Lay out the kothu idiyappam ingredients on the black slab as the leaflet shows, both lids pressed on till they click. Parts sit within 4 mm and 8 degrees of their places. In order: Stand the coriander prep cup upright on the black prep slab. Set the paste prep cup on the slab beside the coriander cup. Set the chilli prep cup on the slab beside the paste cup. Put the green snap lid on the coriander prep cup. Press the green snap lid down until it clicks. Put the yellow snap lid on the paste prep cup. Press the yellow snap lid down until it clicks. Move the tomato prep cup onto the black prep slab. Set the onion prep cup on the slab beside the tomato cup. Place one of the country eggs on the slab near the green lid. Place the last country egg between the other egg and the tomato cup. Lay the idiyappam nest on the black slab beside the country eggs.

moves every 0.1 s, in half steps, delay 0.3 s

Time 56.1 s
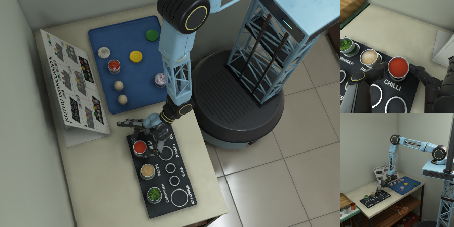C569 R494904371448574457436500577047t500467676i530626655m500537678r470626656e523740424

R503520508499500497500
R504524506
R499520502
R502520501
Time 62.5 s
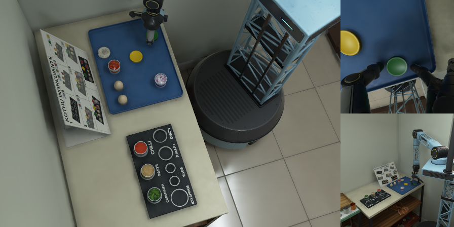C569 R502917513497600500512500599070t500452676i530625657m500546678r470625657e500733515

R502500501t500505500m500495500
hold
Rt500505500m500495500
Rt500505500m500495500
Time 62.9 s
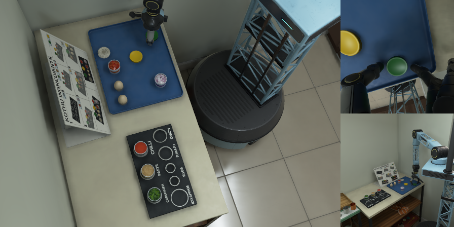C569 R502918513497600501512500599070t500452676i530625657m500546678r470625657e500733514

Rt500505500m500495500
Rm500495500
Ri500498501r500498501
Rt500504499i500493506m500494499r500495504
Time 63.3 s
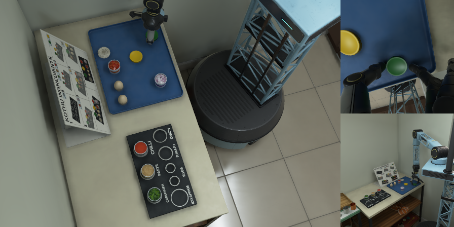C569 R502917513497600500512500599058t500459676i530625657m500540678r470625657e500733515

R500492500i500493506r500493506
R500482496t500504499i500493505m500494499r500492506
R499464487500498500500i500492506m500494499r500492506
R502452470500494500500i500492506r500492506
R503446441500488500500r500492505
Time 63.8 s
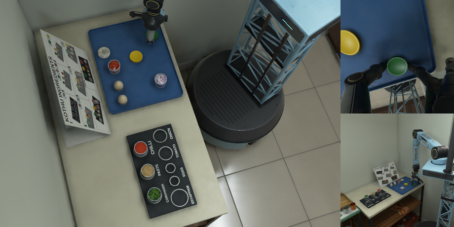C569 R502917513497600500512500599055t500460676i530620661m500538678r470621660e500732515

R504448415500484500500t500504500i500493505r500492505
R503456397500480500500
R505466391501478498500
R504472389501476498500
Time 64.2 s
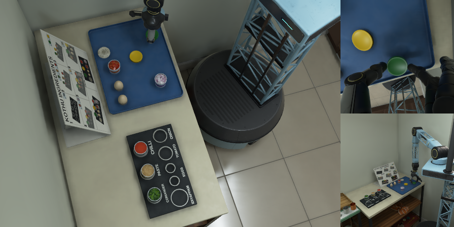C569 R502908507497600500508500600054t500461675i530611667m500538678r470611667e502723508

R505476387500476500500
R505480387500478500500
R505484387500478500500
R505486385500478500500
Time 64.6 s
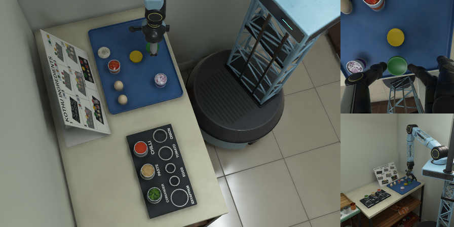C569 R503900485497600500492500600054t500461676i530607670m500538678r470606670e505715486

R503486384500476500500
R505488385500476500500
R505490387500478500500
R505492387500478500500
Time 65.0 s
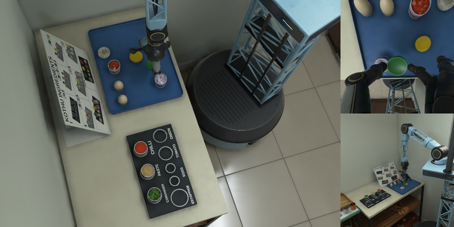C569 R504896461497600499476500597054t500461676i530607670m500538678r470606670e512712464

R505492387500476500500
R505492385500476500500
R505494385500476500500e541506433
R505496385500478500500e539510438
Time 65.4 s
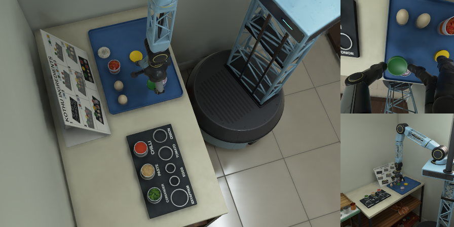C569 R505894437497600499460500592054t500461676i530607670m500538678r470606670e521711444

R503496386500478500500e540512441
R504498384498478499500e542516442
R505498385497476501500e538518447
R505500385499476502500e536520450
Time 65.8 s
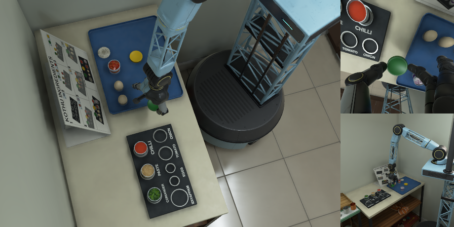C569 R506893412498600499445499583054t500461676i530607670m500538678r470606670e531712428

R505500387500476500500e533526453
R505502385500478500500e532530455
R505502385497478501500
R505504387497478501500
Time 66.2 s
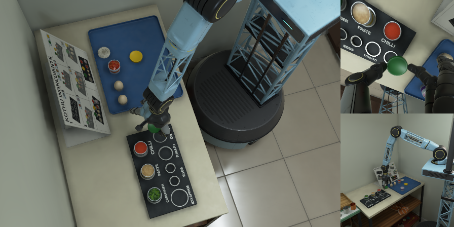C569 R507893388498600498431500573054t500461676i530607670m500538678r470606670e539716417

R505504387499476502500
R505508385500476500500
R505510387500478500500
R502514392497478501500
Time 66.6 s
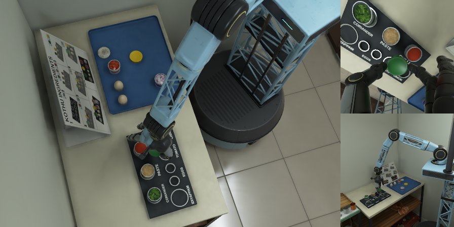C569 R508893364498600498420500560054t500461676i530607670m500538678r470606670e545723408

R505516402497480501500
R504518428497486501500
R503520456497492501500
R500512480497496501500
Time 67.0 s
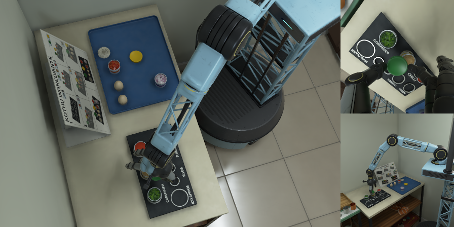C569 R509895340499600498411500546054t500461676i530607670m500538678r470606670e550735400

hold
hold
hold
R499500502500500500500
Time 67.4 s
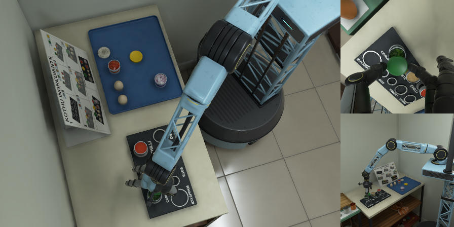C569 R509899329499600497408500539054t500461676i530607670m500538678r470606670e552744396

hold
hold
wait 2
R497504486
R492510473
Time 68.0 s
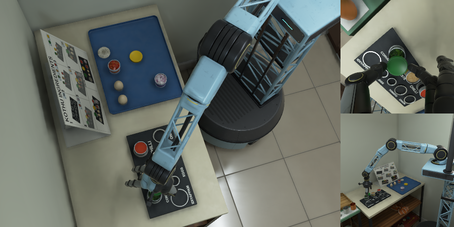C569 R509899329498600497408500539054t500461676i530607670m500538678r470606670e552744396

R492520473
R494524484
R498524495500500500500
R499518497
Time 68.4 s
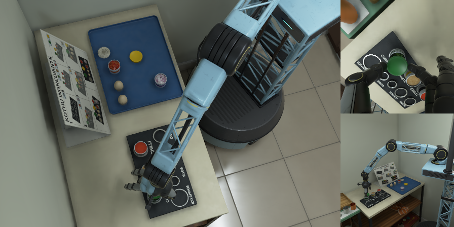C569 R508901325499600497408500539054t500461676i530607670m500538678r470606670e552749395

R500512500
hold
hold
Rt500502500m500497500
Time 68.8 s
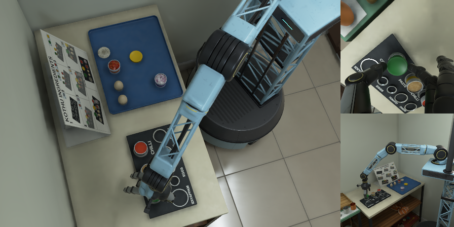C569 R508905324499600497408500539054t500461676i530607670m500538678r470606670e552754395

Rt500499500m500500501
Rm500501500
Rt500499500
Rt500499500m500501499
Rt500498500m500501500
Rt500495500m500505500
